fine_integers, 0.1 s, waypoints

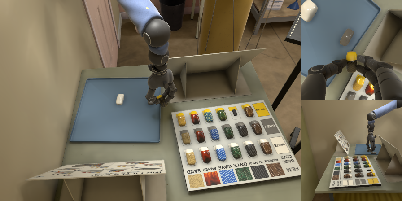R 707 -506 80, -2 2 -100, -46 89 2, 24, tips 0 -24 175, 15 22 178, -15 23 178. Base. Camera 1343 -518 886, -61 -4 -79, 2 100 -6
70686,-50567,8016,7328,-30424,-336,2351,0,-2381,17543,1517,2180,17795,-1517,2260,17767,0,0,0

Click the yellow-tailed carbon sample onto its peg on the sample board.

72589,-45468,8054,6397,-30631,-494,937,0,137,16430,1517,82,16993,-1517,274,17056,9,9,2
